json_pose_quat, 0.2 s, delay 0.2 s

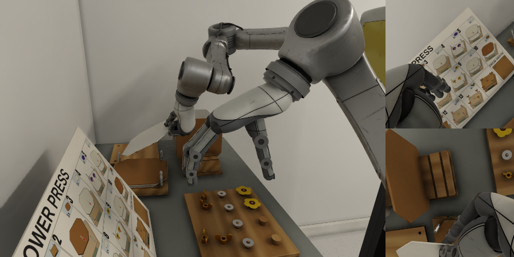R 639 -203 189, 64 -63 -44, -42 19 -89, 0, tips 18 44 134, 19 57 135, 7 49 68, -11 47 60. L 519 218 257, 0 0 -100, -100 0 0, 104, tips 9 10 133, 25 -112 135, 6 -113 135, -11 -113 131. Base. Camera 599 571 454, -5 -94 -33, -100 5 2
{"right": {"position": [0.639, -0.203, 0.189], "rotation": [0.166, -0.392, 0.752, -0.502], "gripper": 0.000, "thumb": [0.018, 0.044, 0.134], "index": [0.019, 0.057, 0.135], "middle": [0.007, 0.049, 0.068], "ring": [-0.011, 0.047, 0.060]}, "left": {"position": [0.519, 0.218, 0.257], "rotation": [0.001, 0.707, -0.707, -0.001], "gripper": 0.104, "thumb": [0.009, 0.010, 0.133], "index": [0.025, -0.112, 0.135], "middle": [0.006, -0.113, 0.135], "ring": [-0.011, -0.113, 0.131]}, "base": [0.000, 0.000, 0.000]}

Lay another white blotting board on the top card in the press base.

{"right": {"position": [0.658, -0.181, 0.146], "rotation": [0.245, -0.428, 0.666, -0.560], "thumb": [0.019, 0.058, 0.128], "index": [0.021, 0.042, 0.129], "middle": [0.007, 0.048, 0.068]}, "left": {"rotation": [0.002, 0.707, -0.707, -0.001]}}
